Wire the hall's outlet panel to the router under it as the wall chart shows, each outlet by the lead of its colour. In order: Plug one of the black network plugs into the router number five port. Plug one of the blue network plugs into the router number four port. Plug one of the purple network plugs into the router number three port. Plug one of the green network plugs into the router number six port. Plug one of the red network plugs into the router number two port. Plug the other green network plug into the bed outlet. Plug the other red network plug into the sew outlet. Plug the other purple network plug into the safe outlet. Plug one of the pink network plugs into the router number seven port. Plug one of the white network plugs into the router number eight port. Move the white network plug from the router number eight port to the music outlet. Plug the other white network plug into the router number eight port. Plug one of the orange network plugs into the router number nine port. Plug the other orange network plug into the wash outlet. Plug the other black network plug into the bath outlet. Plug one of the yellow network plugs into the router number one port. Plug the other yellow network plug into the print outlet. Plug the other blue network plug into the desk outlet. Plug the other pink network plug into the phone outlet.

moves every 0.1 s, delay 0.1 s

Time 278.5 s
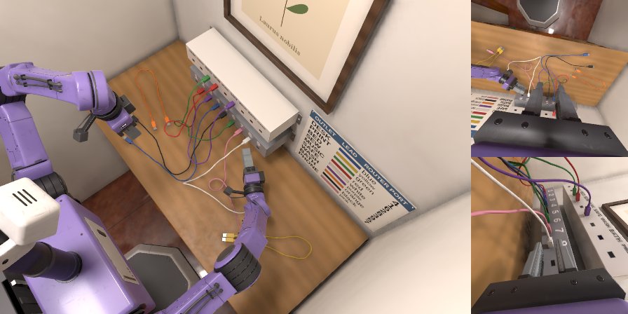C566 R510775377484500599500400500027e502710272 L432700359513599510438500578027e352679379

R484466473
R475467473
R466473470
R460479468
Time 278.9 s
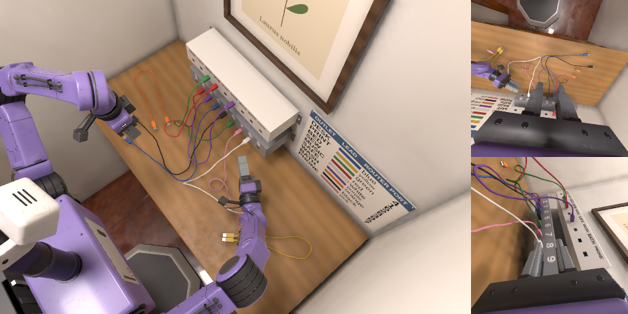C566 R505765366485500599500400500027e503697263 L432700359513599510438500578027e352679379

R463485470
R471489476
R481494485
R491497493
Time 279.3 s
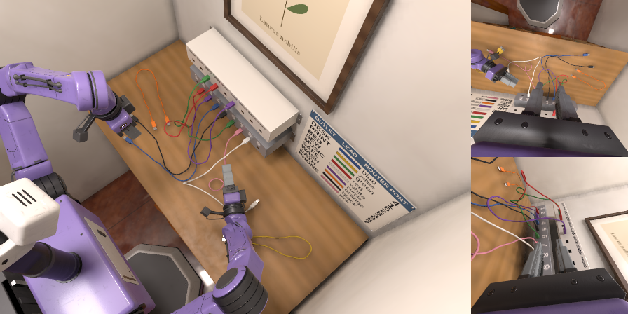C566 R492759356484500599500400500027e502687256 L432700359513599510438500578027e352679379

hold
R499500500
hold
hold
hold
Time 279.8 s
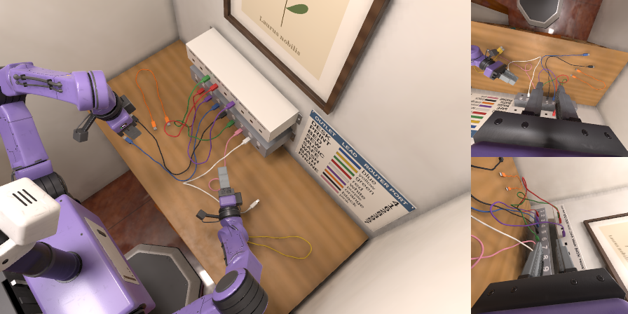C566 R490758354484500599500400500027e502686255 L432700359513599510438500578027e352679379

R500500501500500498500e502501498
R501502502499500495500e502500498
R503503503497501491500e501499497
R504505504495500486500e499497497
R505506506494500482500e499495496
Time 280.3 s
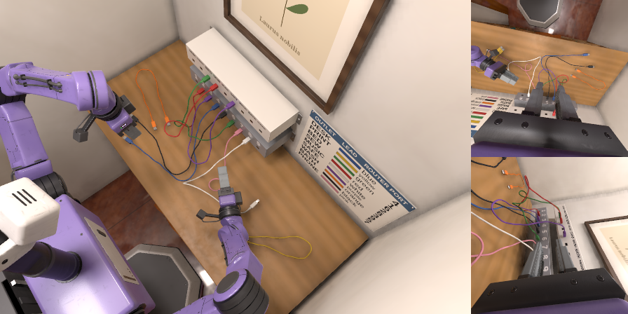C566 R490759355484502599495400501027e502687255 L432700359513599510438500578027e352679380

R506507506493499478500e499495496
R509508507491499474500e498494495
R511509506489498471500e498492493
R513510505487496468500e497492493
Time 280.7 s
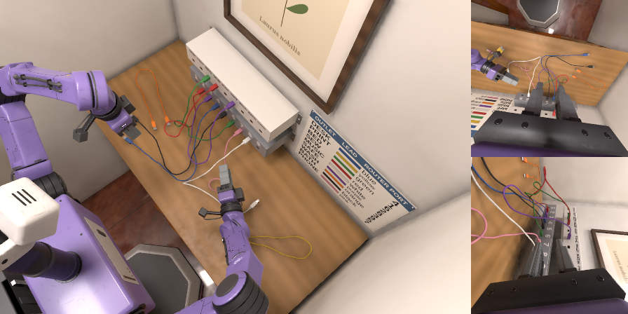C566 R492761357486515598470405510027e502685254 L432700359513599510438500578027e352679380

R514510502485495466500e497491492
R516510500483493464500e497490492
R517509497482491463500e497490491
R518508493480488463500e496490491
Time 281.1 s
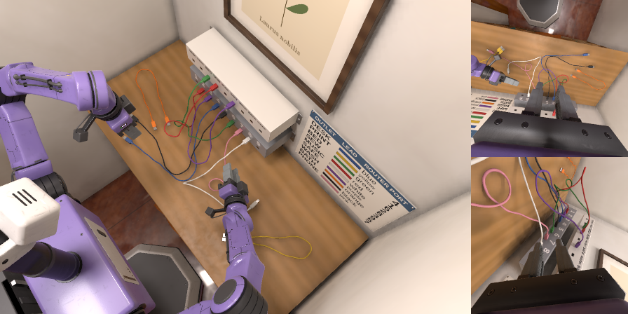C566 R497765358491536593434428522027e501682251 L432700359513599510438500578027e352679379

R519505489478485464500e496490490
R519502484476483465500
R519497482475481467500e495489490
R517491481475479470500e494490491
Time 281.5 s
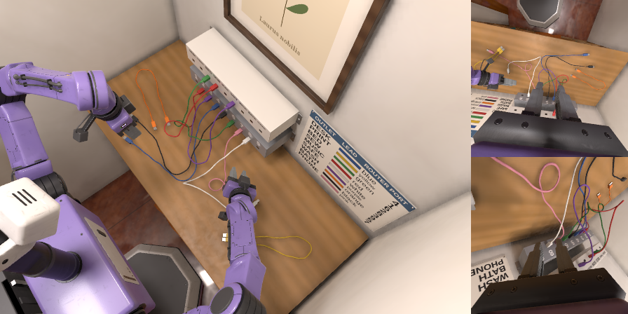C566 R504767355498562579407470521027e500679247 L432700359513599510438500578027e352679380

R514482482475477474500e493490493
R510473482476476479500e492488494
R506465482477474483500e491487495
R499459480478472487500e490488496
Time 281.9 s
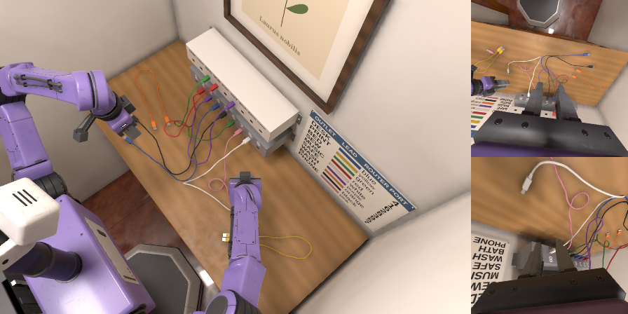C566 R509762348504582557400506498027e498675244 L432700359513599510438500578027e352679379

R493456479479469490500e489489496
R487452478481467493500e489489496
R483451477484465496500e490489496
R481450476486464498500e490490496
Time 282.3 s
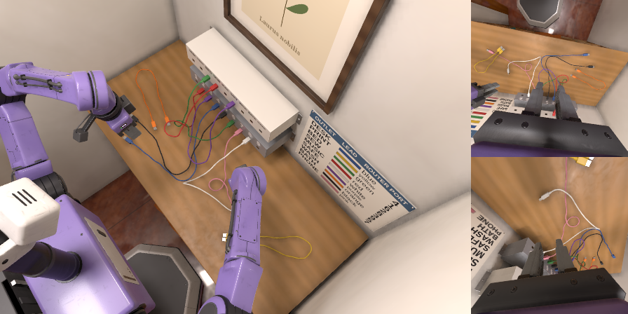C566 R508746341500594535410515460027e494671242 L432700359513599510438500578027e352679379

R481451475488463500500e491491496
R481453475490463501500e491492497
R482455476492464501500e492493497
R483458477494466501500e492493497
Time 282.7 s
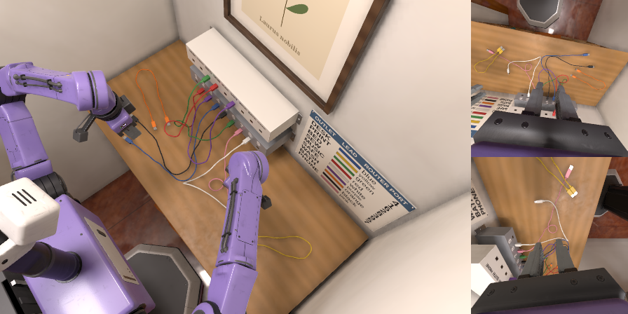C566 R501729332489598518437507423027e491667240 L432700359513599510438500578027e352679380

R485461479495468501500e492494498
R488465481496471501500e492494498
R490469483497474501500e492494498
R492474485498479501500e493494498
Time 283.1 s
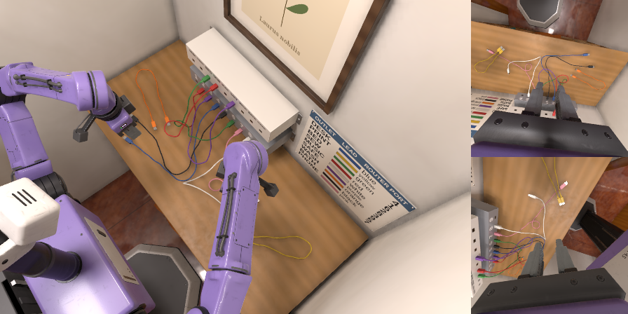C566 R496715324484598507472502404027e488665239 L432700359513599510438500578027e352679379

R494479488499483500500e493495498
R495485491499488500500e495496499
R497490495499493500500e496498500
hold
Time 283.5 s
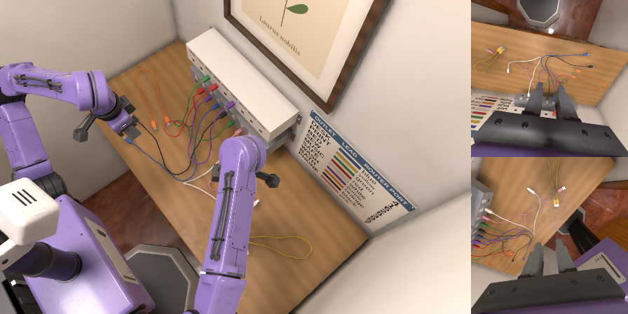C566 R493706320483599501495500400027e485663238 L432700359513599510438500578027e352679380

R500499499500499500500
hold
hold
hold
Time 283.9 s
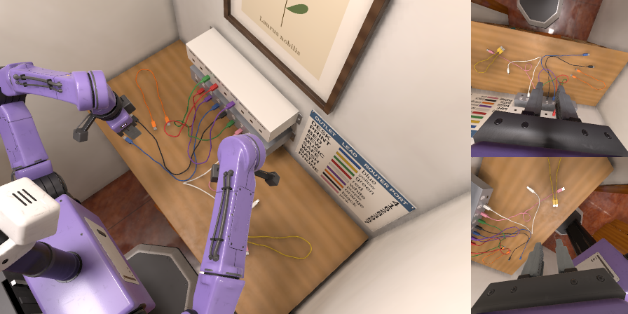C566 R493705319483599500498500400027e485663238 L432700359513599510438500578027e352679379

L504506497500500499500
L510513495501500499503
L520524490502499498500
L529534486503499497505
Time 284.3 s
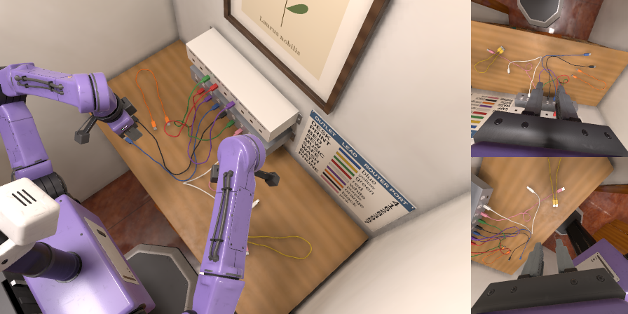C566 R493705319483599501498500400027e485663237 L433702358514598511438500578027e353679380

L535542482503499496500
R500500500 L538545480503500495506e532503508
L539546480503500495500e536503507
L540546481504500494500e539503505
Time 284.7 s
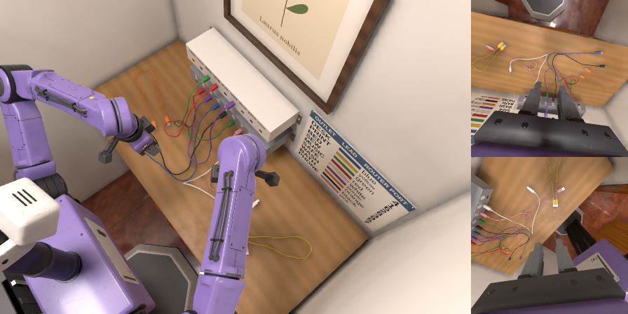C566 R493705319483599501498500400027e485663238 L444715352517597515437500577033e362679382

L541546482504500494500e541503501
L542546483503500495500e544504499
L544545485503500495500e546506497
L545545487503499495500e548509496
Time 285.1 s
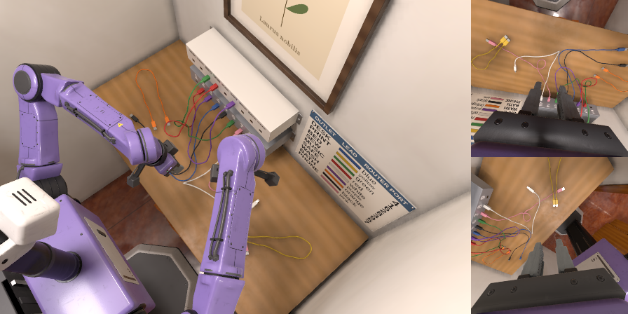C566 R493705319483599500498500400027e485663238 L459731346522596519436499577033e377680382

L545545488503499495500e548511493
L545544488503500495500e548513491
L546543489503500495500e548516489
L546543490504500495500e547519487
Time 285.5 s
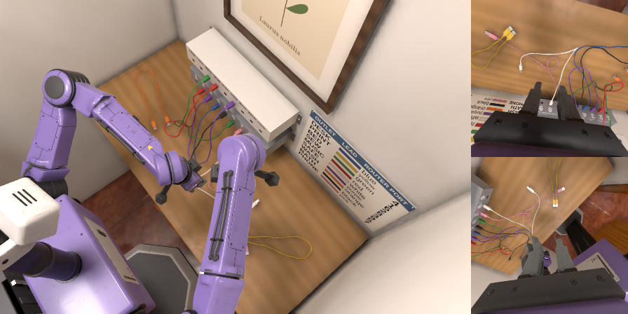C566 R493705319483599500498500400027e485663238 L474747341527594523435500576033e394683379

L547543491504500494500e546522485
L548542493504500494500e544524483
L549541494503500495500e542526481
R500500500 L550541495503499495500e540529479
